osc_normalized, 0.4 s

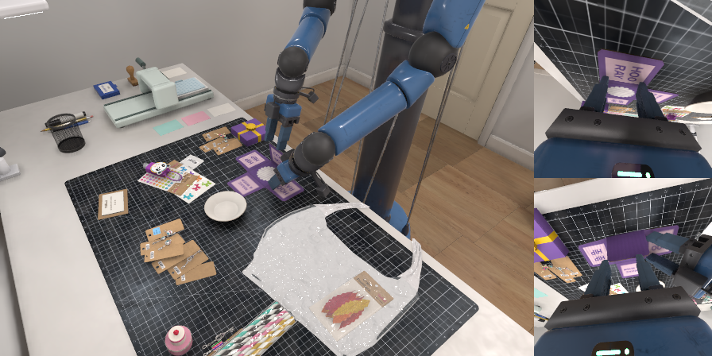R 359 -83 97, 24 -2 -97, 9 100 0, 45. L 398 -14 19, -4 -58 -82, 100 -8 0, 50. Base. Camera 932 541 691, -50 -57 -65, -75 66 -1

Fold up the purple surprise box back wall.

[0.384, 0.002, 0.084, 0.031, 0.269, 0.002, -1.00, 0.000, 0.000, 0.000, 0.000, 0.000, 0.000, -0.06, 0.000, 0.000, 0.000]
